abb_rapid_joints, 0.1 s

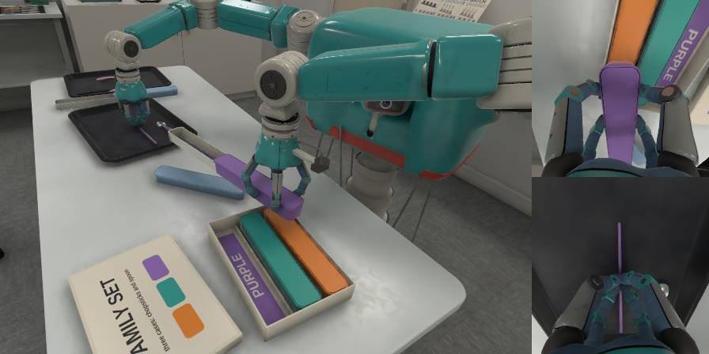R joints 65 89 -72 84 99 -74 -120, 463 -550 21, 0 0 -100, -63 77 0, 1, tips 0 -6 123, 8 0 123, 0 8 123, -8 0 123. L joints 110 29 -92 85 -71 75 119, 467 16 92, -1 0 -100, 71 71 -1, 56, tips 0 34 122, 35 0 122, 0 -35 123, -35 0 122. Torso joints 300. Base. Camera 825 326 455, -60 -56 -57, -71 70 6
T_ROB_R: MoveAbsJ [65.5,88.9,-72.3,84.0,99.2,-74.5,-119.9], vmax, fine, tool0;
T_ROB_R: g_MoveTo 1.0;
T_ROB_R: Set_thumb [0.0,-6.4,122.8];
T_ROB_R: Set_index [7.6,0.0,122.8];
T_ROB_R: Set_middle [0.0,8.0,122.7];
T_ROB_R: Set_ring [-8.1,0.0,123.1];
T_ROB_L: MoveAbsJ [109.7,29.3,-92.3,85.3,-70.9,75.4,119.2], vmax, fine, tool0;
T_ROB_L: g_MoveTo 55.9;
T_ROB_L: Set_thumb [0.0,34.5,122.0];
T_ROB_L: Set_index [35.0,0.0,122.1];
T_ROB_L: Set_middle [0.0,-34.9,122.5];
T_ROB_L: Set_ring [-34.8,0.0,122.2];
Set_torso [299.8];
Set_base [0.0,0.0,0.0];

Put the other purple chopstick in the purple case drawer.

T_ROB_R: MoveAbsJ [66.2,89.4,-71.8,84.2,99.5,-75.8,-120.0], vmax, fine, tool0;
T_ROB_R: g_MoveTo 0.0;
T_ROB_R: Set_thumb [0.0,1.6,117.8];
T_ROB_R: Set_index [-4.4,0.0,115.8];
T_ROB_R: Set_middle [0.0,-3.0,115.7];
T_ROB_R: Set_ring [3.8,0.0,116.1];
T_ROB_L: MoveAbsJ [109.7,29.4,-92.3,85.3,-70.9,75.3,119.1], vmax, fine, tool0;
T_ROB_L: g_MoveTo 41.2;
T_ROB_L: Set_thumb [0.0,9.0,111.3];
T_ROB_L: Set_index [-2.0,2.0,104.1];
T_ROB_L: Set_middle [1.0,2.1,104.5];
T_ROB_L: Set_ring [2.2,2.0,103.2];
